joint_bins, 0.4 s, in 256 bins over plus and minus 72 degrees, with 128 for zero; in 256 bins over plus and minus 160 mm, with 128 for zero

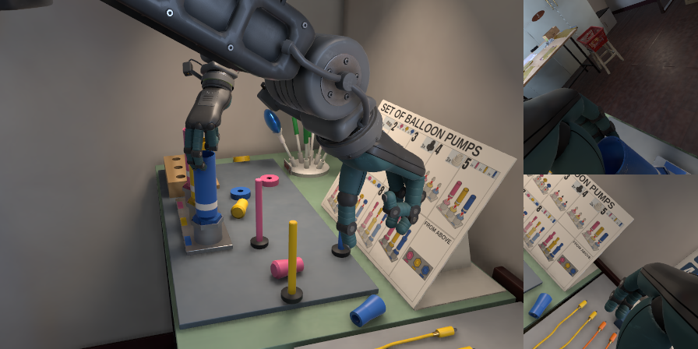R joints 54 90 -85 102 82 -23 0, 464 -488 1015, 0 -1 -100, 97 26 0, 59, tips 15 10 124, 24 84 125, 6 84 125, -10 40 66. L joints 65 23 -101 99 92 -48 -54, 325 -61 965, 1 0 -100, 52 86 1, 38, tips 16 -19 124, 24 -72 125, 6 -72 125, -11 -43 56. Torso joints 533. Base. Camera 209 -912 1285, 25 89 -38, 96 -27 -1

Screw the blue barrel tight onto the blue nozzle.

128 128 128 128 128 128 128 158 128 128 128 128 128 128 128 128 128 128 128 128 131 104 127 100 147 81 54 61 128 128 128 128 128 128 128 128 128 128 128 128 128 128 128 128
